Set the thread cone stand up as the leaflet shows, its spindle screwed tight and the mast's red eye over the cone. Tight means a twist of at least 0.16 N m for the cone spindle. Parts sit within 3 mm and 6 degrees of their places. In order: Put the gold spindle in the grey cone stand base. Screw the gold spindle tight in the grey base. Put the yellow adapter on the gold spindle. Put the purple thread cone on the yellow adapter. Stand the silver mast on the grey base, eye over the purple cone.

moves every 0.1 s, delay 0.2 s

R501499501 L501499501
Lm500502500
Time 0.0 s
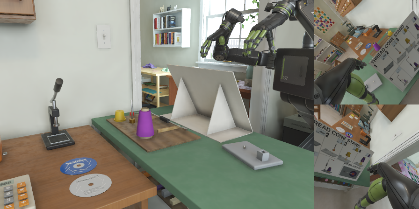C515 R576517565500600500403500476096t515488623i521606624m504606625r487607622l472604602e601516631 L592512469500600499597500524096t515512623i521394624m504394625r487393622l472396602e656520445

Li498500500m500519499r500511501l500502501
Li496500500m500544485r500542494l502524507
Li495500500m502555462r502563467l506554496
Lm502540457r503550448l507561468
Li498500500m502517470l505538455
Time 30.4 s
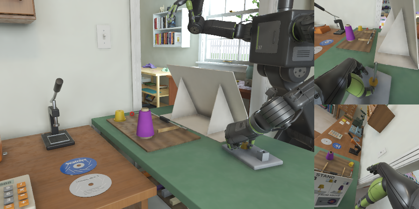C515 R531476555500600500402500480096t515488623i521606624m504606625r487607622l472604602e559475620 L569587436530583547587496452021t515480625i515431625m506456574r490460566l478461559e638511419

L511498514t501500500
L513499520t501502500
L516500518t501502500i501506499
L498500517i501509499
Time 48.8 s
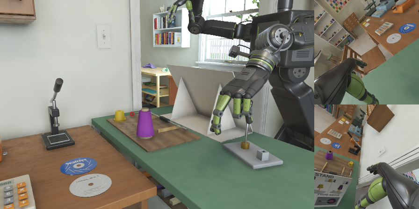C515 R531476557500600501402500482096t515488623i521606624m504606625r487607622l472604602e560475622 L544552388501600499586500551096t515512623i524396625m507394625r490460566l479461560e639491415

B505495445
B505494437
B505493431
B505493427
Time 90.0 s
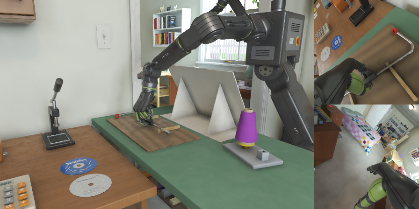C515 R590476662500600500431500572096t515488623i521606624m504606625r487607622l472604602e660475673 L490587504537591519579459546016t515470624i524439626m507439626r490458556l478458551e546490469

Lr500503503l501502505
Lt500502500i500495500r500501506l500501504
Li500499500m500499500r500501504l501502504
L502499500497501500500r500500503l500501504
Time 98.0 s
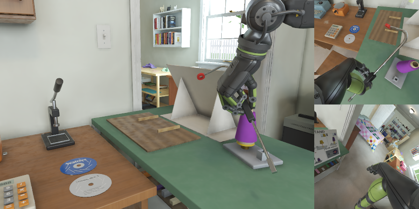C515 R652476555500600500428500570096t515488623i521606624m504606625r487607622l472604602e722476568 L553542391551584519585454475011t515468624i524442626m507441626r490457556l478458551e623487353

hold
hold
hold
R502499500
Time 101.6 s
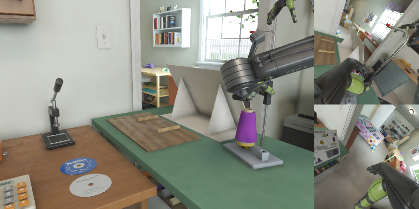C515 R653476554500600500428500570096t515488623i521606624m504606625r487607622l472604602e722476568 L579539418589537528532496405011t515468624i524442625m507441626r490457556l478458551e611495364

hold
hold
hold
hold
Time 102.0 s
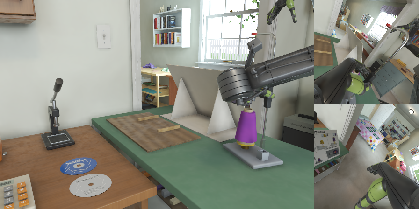C515 R652476554500600500428500570096t515488623i521606624m504606625r487607622l472604602e722476568 L580540418590534527529500404011t515468624i524442625m507441626r490457556l478458551e610500366

hold
L502499500
L503500499499498500500
L503502499498498500500
L503502499
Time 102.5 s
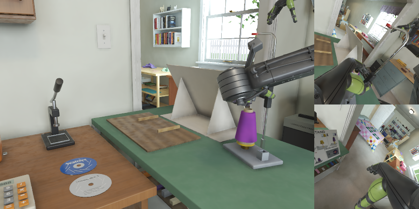C515 R653476554500600500428500570096t515488623i521606624m504606625r487607622l472604602e722476568 L580541418590534527529500404011t515468624i524442625m507441626r490457556l478458551e610500366

L502503500
L502504500
L501504500
L502504500501499501500
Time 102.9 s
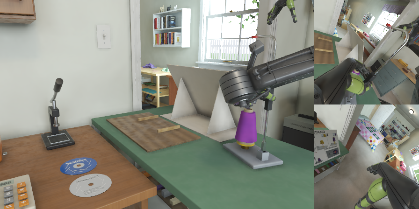C515 R653476554500600500428500570096t515488623i521606624m504606625r487607622l472604602e722476568 L580542418590535528530498405011t515468624i524442625m507441626r490457556l478458551e611499366

L502504500
L502504499502500501500
L502504499
L502504500501500501500
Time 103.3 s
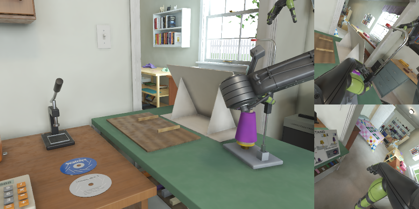C515 R653476554500600500428500570096t515488623i521606624m504606625r487607622l472604602e722476568 L580545418589535529531500405011t515468624i524442625m507441626r490457556l478458551e611500366

L502504500
L502504500501500500500
L502504500
L501503500
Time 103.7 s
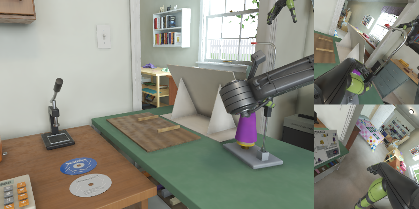C515 R653476554500600500428500570096t515488623i521606624m504606625r487607622l472604602e722476568 L580547418589535529531501405011t515468624i524442625m507442625r490457556l478458551e610502367

L501503500
hold
hold
L502499500t501490497i499505499m499505498
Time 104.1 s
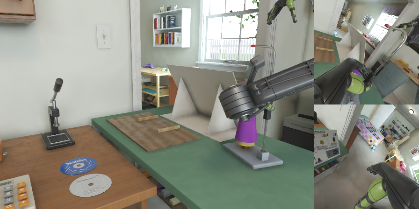C515 R653476554500600500428500570096t515488623i521606624m504606625r487607622l472604602e722476568 L580549418589535530531502405011t516468624i524442626m507442625r490457556l478458551e610504368

Lt501496499i499502499m500502499
Lt500501500i500499500m500499500
Lt500503500i500497500m500497500
Lt500504500i500496500m500495500
Lt500512500i500487500m500486500r500501504l501502502
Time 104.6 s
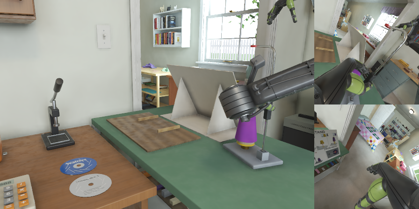C515 R653476554500600500428500570096t515488623i521606624m504606625r487607622l472604602e722476568 L580549418589535530531502405014t516469624i524440626m507440626r490457556l478458551e610504368

Lt500508500m500489500l501502503
Li500492500m499493500r500502507l501502506
hold
Lr500500503l500501503
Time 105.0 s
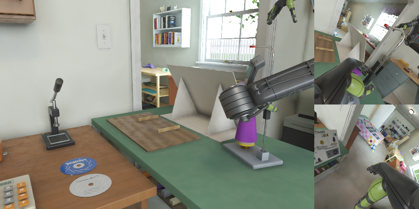C515 R653476554500600500428500570096t515488623i521606624m504606625r487607622l472604602e722476568 L580550418589535530531502405036t516479624i524428626m507428626r490458559l479460553e610504368

Lr500500502l500500502
L495496498r500500502l500500502
L488493494r500500502
L486490489500496500500
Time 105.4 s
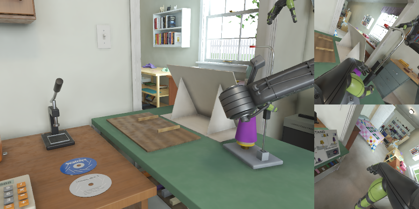C515 R653476554500600500428500570096t515488623i521606624m504606625r487607622l472604602e722476568 L580549418589535529531502405037t516479624i524427626m506427626r490459564l479461558e610504368

L488489485500492500500t499501500i500499500m500499500r500500501
L495491484500492500500e505497492
L502493487500494500500e508495489
L506495489499495500500e509494487
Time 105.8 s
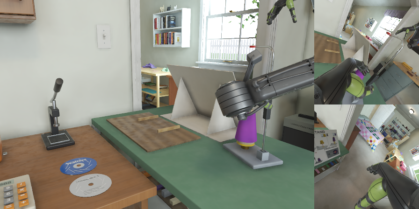C515 R652476554500600500428500570096t515488623i521606624m504606625r487607622l472604602e722476568 L573546413586535536538502408037t515479624i524427626m506427626r490459566l479461559e609505370

L505494490500495501500e510496487
L505495491500495500500
L506495490500495500500
L507496490500495500500t500509500i499492499m500491499
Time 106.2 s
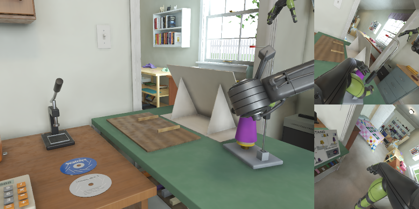C515 R653476554500600500428500570096t515488623i521606624m504606625r487607622l472604602e722476568 L575544408583535543546502411038t515480624i524426626m506427626r490459566l479461559e613503364

L508496490500495500500
L508495490500495500500i500493500m500493500
L508495490500495500500
L508495489500495500500
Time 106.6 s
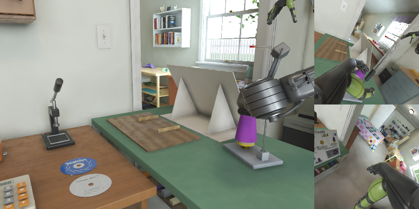C515 R653476554500600500428500570096t515488623i521606624m504606625r487607622l472604602e722476568 L576543404580535549552502414051t515486624i523420625m506420625r490459566l479461559e618501358

L508495489501495500500
L510494486501494500500t500508500i500493500m500493500
L516492477500490500500i500492500m500492500e537519482
L521490469500486500500e549525481
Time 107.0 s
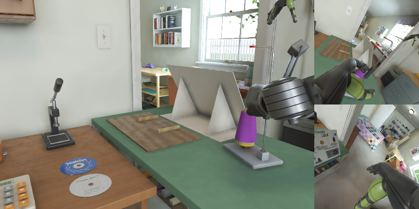C515 R653476554500600500428500570096t515488623i521606624m504606625r487607622l472604602e722476568 L579541399575535556559502420057t515489624i524417626m506417625r490459566l479461559e625503353

L521490468500485500500t500505500i500495500m500495500e548527487
L517492475500486500500e539523493
L512495485500490500500e527516497
L507497492501493500500e516510499
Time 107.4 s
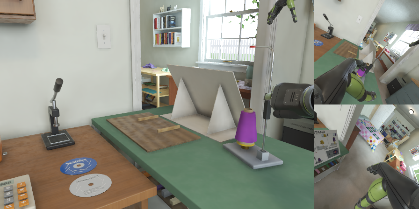C515 R653476554500600500428500570096t515488623i521606624m504606625r487607622l472604602e722475568 L585538388563536568573501432073t515497624i524409626m506409625r490459566l479461559e644513345

L502498497
hold
hold
hold
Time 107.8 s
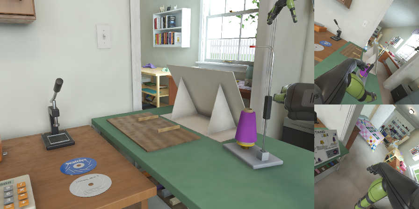C515 R653476554500600500428500570096t515488623i521606624m504606625r487607622l472604602e722476568 L588537383555536576581502441077t515499624i524407626m506407626r490459566l479461559e653518344

hold
hold
hold
hold
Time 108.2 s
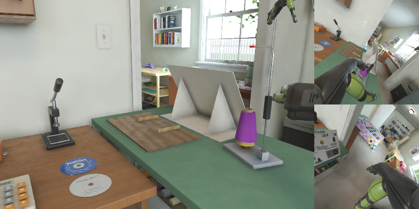C515 R653476554500600500428500570096t515488623i521606624m504606625r487607622l472604602e722476568 L587537383555536575580502441077t515499624i524407626m506407626r490459566l479461559e653518344

hold
hold
hold
hold
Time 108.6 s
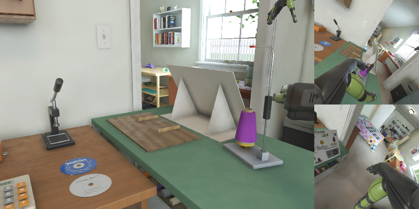C515 R653476554500600500428500570096t515488623i521606624m504606625r487607622l472604602e722476568 L587537384555536575580502441077t515499624i524407626m506407626r490459566l479461559e653518344

done
